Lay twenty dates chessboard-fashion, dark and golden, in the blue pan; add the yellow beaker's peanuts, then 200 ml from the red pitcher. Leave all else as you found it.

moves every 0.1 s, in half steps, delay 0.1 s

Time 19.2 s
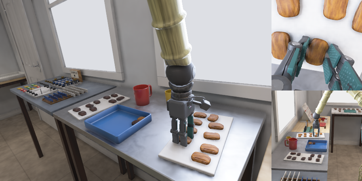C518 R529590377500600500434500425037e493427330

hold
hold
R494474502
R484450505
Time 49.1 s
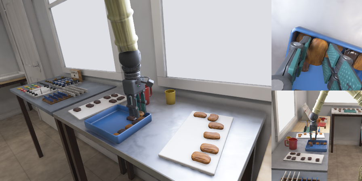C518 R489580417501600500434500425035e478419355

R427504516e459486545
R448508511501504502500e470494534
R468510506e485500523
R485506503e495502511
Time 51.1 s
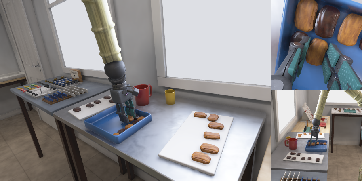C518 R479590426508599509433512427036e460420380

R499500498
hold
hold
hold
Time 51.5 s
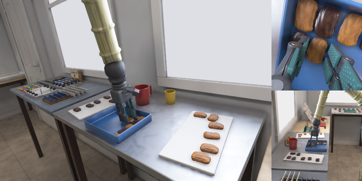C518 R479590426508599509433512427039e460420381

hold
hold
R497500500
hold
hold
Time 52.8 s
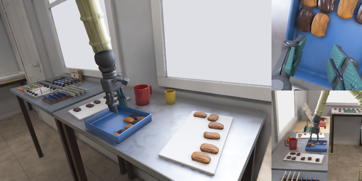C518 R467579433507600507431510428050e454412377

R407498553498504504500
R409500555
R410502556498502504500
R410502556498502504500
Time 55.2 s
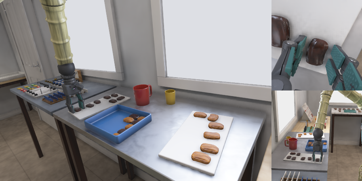C518 R403591472500600500429500430050e428431412

hold
R500500500500500500483
hold
hold
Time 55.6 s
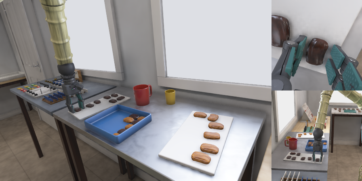C518 R403591472500600500429500430043e428431412

hold
hold
hold
R502478496
R507456490
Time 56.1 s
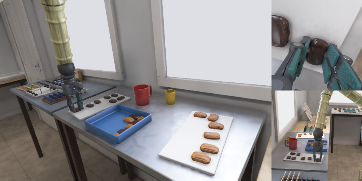C518 R403591472500600500429500430035e428431412

R527448470498498501500
R547456446
R562470432
R566486427497500502500
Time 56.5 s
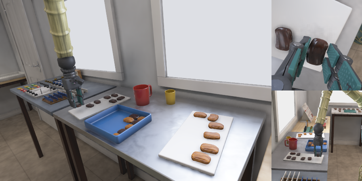C518 R409581466500600500429499429035e434423403

R566496424497498502500
R567500426497498502500
R569500425e558488447
R566500424498498501500e557490446
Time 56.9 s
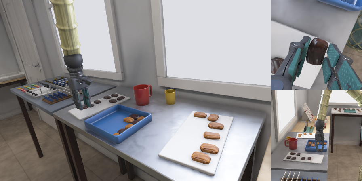C518 R423579449498600498430497429035e445418391

R564500425497498502500
R566500427
R567502426
R567502426496498501500
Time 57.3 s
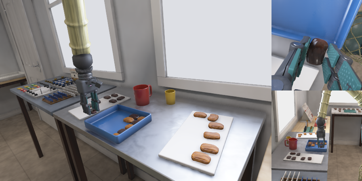C518 R438579433496600497431495428035e457416379

R566502427
R566502427
R559502435498500501500
R547504446497498502500
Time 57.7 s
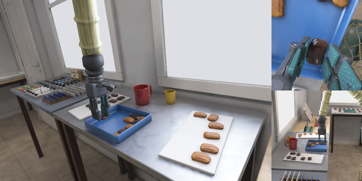C518 R453580416495600495432493427035e467415365

R534508462e531510465
R522510476
R510506490497500500500
hold
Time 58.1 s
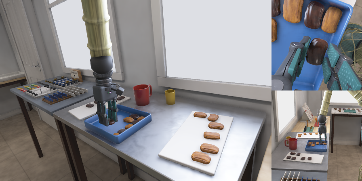C518 R461581407494600494432492427035e475416356

hold
hold
hold
R498526501
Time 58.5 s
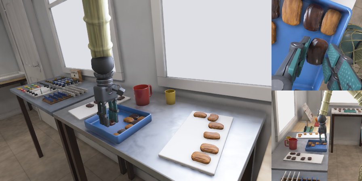C518 R461582407494600493432491427035e475417356

R498548501
R500546500
R500530500
R499514498
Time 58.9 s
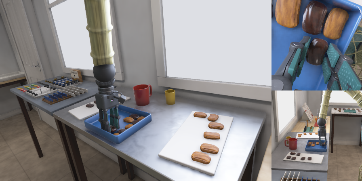C518 R461590407494600493432491427035e475421363

R499506498500500500504
hold
hold
hold
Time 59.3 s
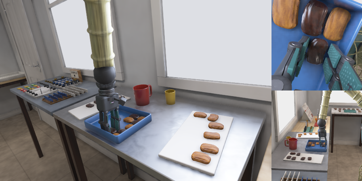C518 R461591407494600493432491427039e475423365

hold
hold
R498458501
R503422500
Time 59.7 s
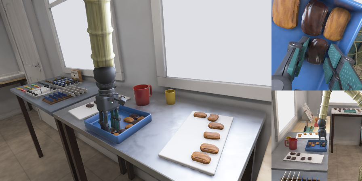C518 R461591407494600493432490427039e475423365

R526432501502498499500
R555466504502498499511
R583490511502498499500
R598498512
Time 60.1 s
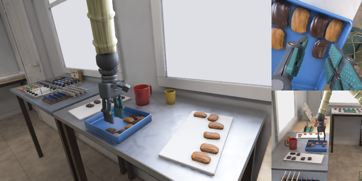C518 R469579408494600494433492426049e477417351

R603496509502498499500e548534450
R603496509502498496500e544534455
R603500511502498496500e538534464
R603502511502498496500
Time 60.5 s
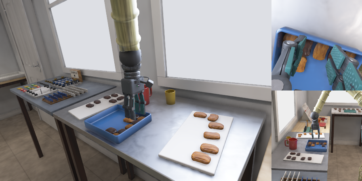C518 R492578410496600495434494425050e488424340

R603502511
R603500511503498498500
R602502510503498498500
R602504510502498496500
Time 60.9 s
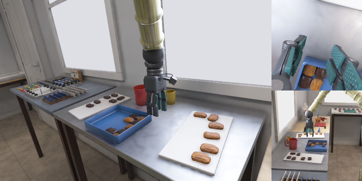C518 R515579412496600497435495424050e496432334

R603504511502498496500
R601504513502498496500e528546491
R600506511502498496500
R600508511502498496500
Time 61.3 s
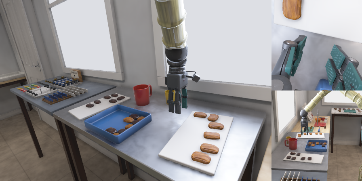C518 R537580414498600498436497423050e502442332

R590510511502498496500
R573514508503498498500
R548516507503498498500
R526516505502498496500
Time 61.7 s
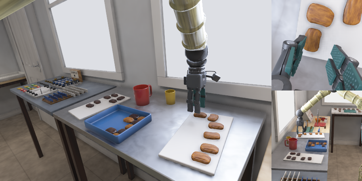C518 R556583416498600499437498422050e507452333

R510510503
R501504502
hold
hold
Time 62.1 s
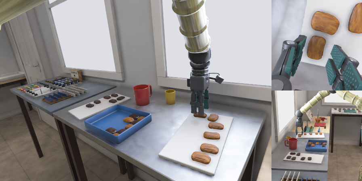C518 R558585417500600500438500422050e508455334

hold
hold
R497498502
hold
hold
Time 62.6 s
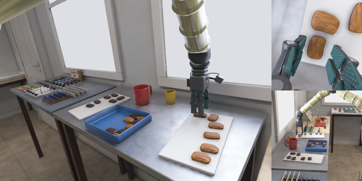C518 R558585417500600500438500422050e508455334

hold
R498518501500494500500
R498536501500490500500
R500532500
R501516502500498500500
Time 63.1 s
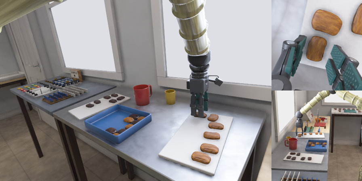C518 R558589417500600500441500419050e508457335

R498502501
hold
R498500501500500500484
hold
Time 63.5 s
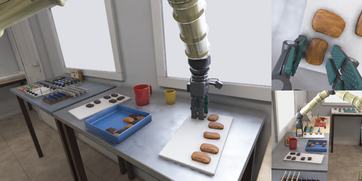C518 R558591417500600500442500419050e509459336

hold
hold
hold
hold
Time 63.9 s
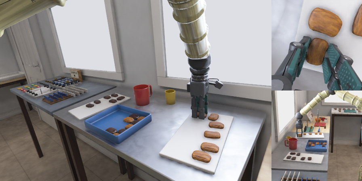C518 R558591417500600499442499419036e509459336

R496478501
R486454501
R456446500502502499500e486454478
R424454498500504500500
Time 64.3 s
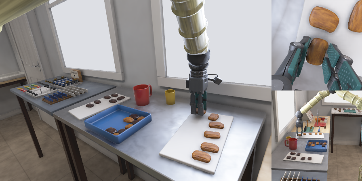C518 R556585417500600500442500419036e508455334

R406470500
R401486503500504500500
R400496502
R398498500498504501500
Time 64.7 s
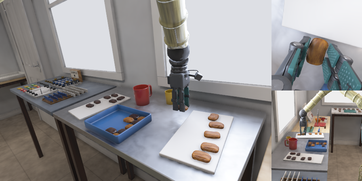C518 R536580417501600500439501421036e502443333

R397500499e473462517
R397500501500504503500
R397502501500504503500
R398500500500504500500
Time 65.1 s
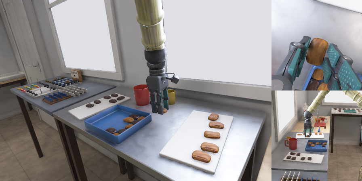C518 R513580417500600500437500423036e496434337

R398500500
R398500500500504503500
R398502500500504503500
R403502499498504501500e456470545
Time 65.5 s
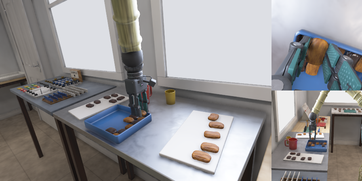C518 R491580417500600500435500424036e486424346

R411502501498504501500e459476542
R424504501
R447508499501502502500
R467510499501502502500
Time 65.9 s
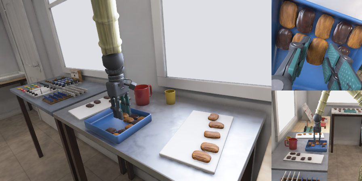C518 R473581417500600500433500426036e476418357

R486506501
R496502501
hold
hold
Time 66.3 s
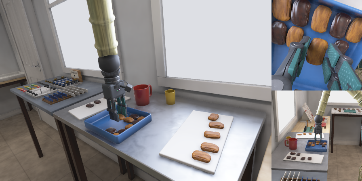C518 R470582417500600500432500426036e473418360

hold
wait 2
R502500499
hold
hold
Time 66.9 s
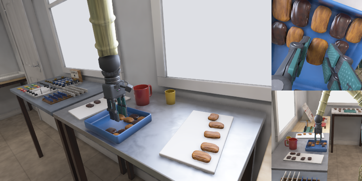C518 R470582417500600500432500426036e474418360

hold
R497526500
R497550500
R498546501
R496526498
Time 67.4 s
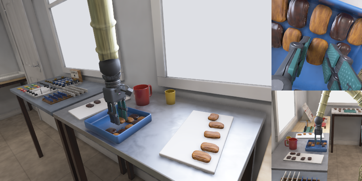C518 R470588416500600500432500426036e474421365

R484510482
R473500470500502500500
R477494479495502504500
R490490493490500507500
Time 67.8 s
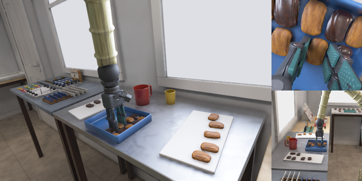C518 R467591413500600500432500427036e471421369

R497496492488500511500
R496500491488500511500
R494500495493500508500
R494500499497500502504
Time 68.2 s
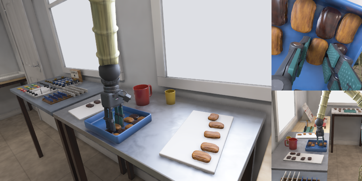C518 R466590411493599492432489427036e479425362

hold
hold
hold
hold
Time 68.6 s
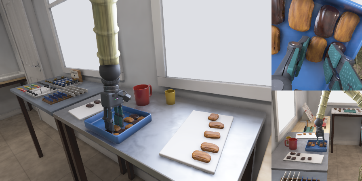C518 R465590411492599491432488427040e480426362

R498464501e505482466
R496432505e500464446
R485440521502498499500e484468475
R469468542502498499504
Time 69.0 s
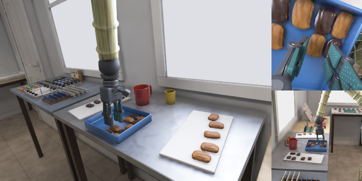C518 R465583412492599491432488428040e480422356

R457488569502498499500
R447496583503498498500
R444498586503498498500
R443498584503498498500
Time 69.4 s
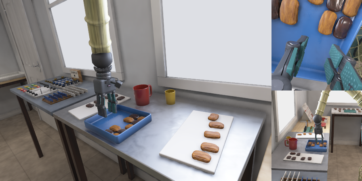C518 R456579425494600492433490426044e473420364

R444500586503498498500
R444502586503498498500e463514562
R444502586504500499500
R444502583504500499500
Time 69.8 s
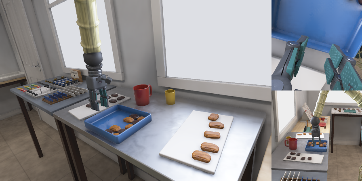C518 R444579444496600494434493425044e464422380

R444504583505498496500
R444504586
R444506586503498498500
R446510582504498499500
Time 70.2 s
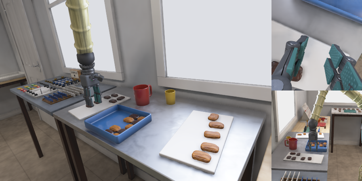C518 R431579462498600496435496424044e454427393

R452512573506498498500e466528548
R461514561e468526541
R474516542503498498500e474520532
R485518523
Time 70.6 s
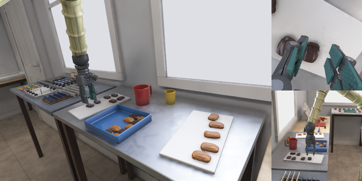C518 R421582479499600498436498423044e446433404

R494512509
hold
hold
hold
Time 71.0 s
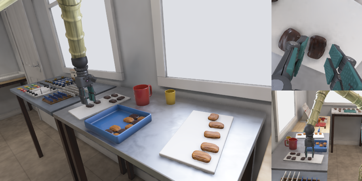C518 R419585482500600499436499423044e443435407

R499508498502498499503
R498518497502496499500
R498524497500496500500
R499524498
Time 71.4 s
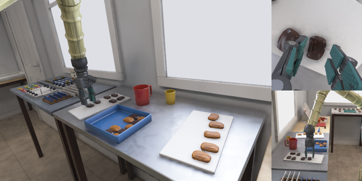C518 R419587482500600500438500422047e443436408

R500518500
R500510500
R500504500
hold
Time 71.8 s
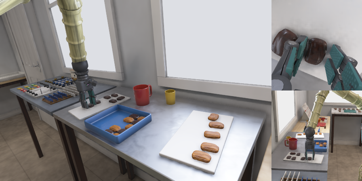C518 R419591482500600500438500421047e443439410

R500500500500500500487
hold
hold
hold
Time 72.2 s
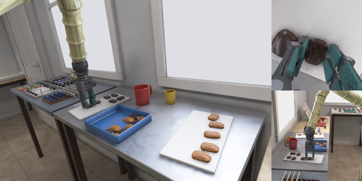C518 R419591481500600500438500421037e443439410

hold
hold
R502476496
R509452488
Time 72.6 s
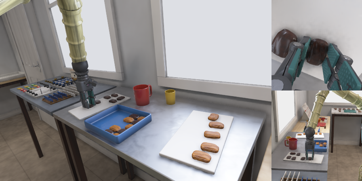C518 R419590481500600500438500421035e443439410

R530448463500502500500
R551458438
R566474424500502500500e547460436
R570488419500504500500
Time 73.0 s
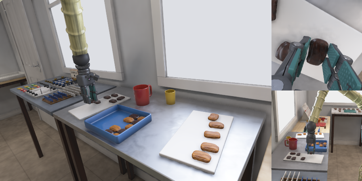C518 R427580472500600500437500422035e447430401

R568498417
R567500419
R568500420500502500500
R570500419500504500500
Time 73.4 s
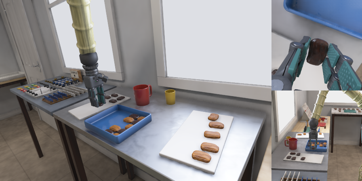C518 R442579454500600501436500423035e456423388

R568502417497504500500
R570502419e542488439
R570502419499502498500e544490435
R567504419500504500500e538492437
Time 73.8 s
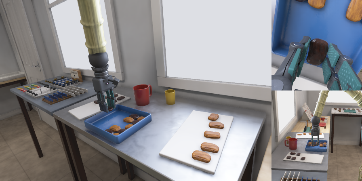C518 R457580436500600500434500425035e465420374

R561502428e531492445
R551504440499502498500e527496455
R535508460e517500473
R521510475499502498500e509502488
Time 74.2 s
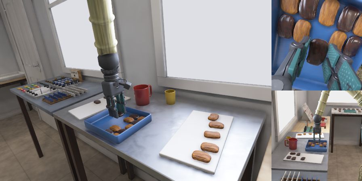C518 R470581421500600501433500426035e473418362

R511506487e503502498
Re498500501
hold
hold
